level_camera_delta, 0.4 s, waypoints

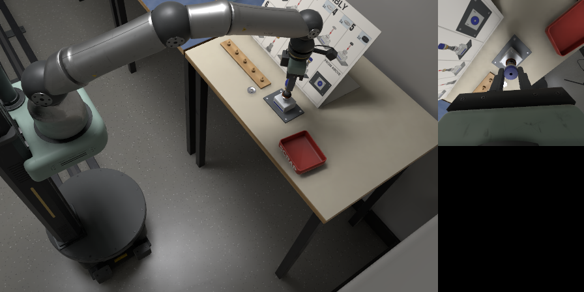R 264 914 816, 0 100 0, -16 0 -99, 29. Base. Camera 1030, 4 84 53, 100 -5 0

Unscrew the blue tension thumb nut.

R500500500500501500471 B500500500
